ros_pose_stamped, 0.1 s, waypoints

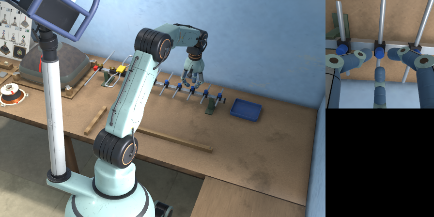R 540 -92 844, 1 0 -100, 42 91 1, 28, tips 0 -22 147, 19 11 147, -19 11 147. Base. Camera -751 -471 1915, 68 28 -68, 38 -92 0
pose: {position: {x: 0.5404, y: -0.0920, z: 0.8436}, orientation: {x: 0.215, y: 0.977, z: 0.002, w: 0.003}}
gripper: {position: 0.0280}
thumb: {thumb_x: 0.0000, thumb_y: -0.0218, thumb_z: 0.1470}
index: {index_x: 0.0193, index_y: 0.0110, index_z: 0.1468}
middle: {middle_x: -0.0189, middle_y: 0.0113, middle_z: 0.1467}
base: {forward: 0.0000, left: 0.0000, turn_left: 0.000}

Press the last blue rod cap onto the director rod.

pose: {position: {x: 0.5475, y: -0.0728, z: 0.8370}, orientation: {x: 0.215, y: 0.977, z: 0.002, w: 0.002}}
gripper: {position: 0.0285}
thumb: {thumb_x: 0.0000, thumb_y: -0.0217, thumb_z: 0.1470}
index: {index_x: 0.0194, index_y: 0.0107, index_z: 0.1469}
middle: {middle_x: -0.0196, middle_y: 0.0115, middle_z: 0.1458}
base: {forward: -0.0002, left: 0.0000, turn_left: 0.000}
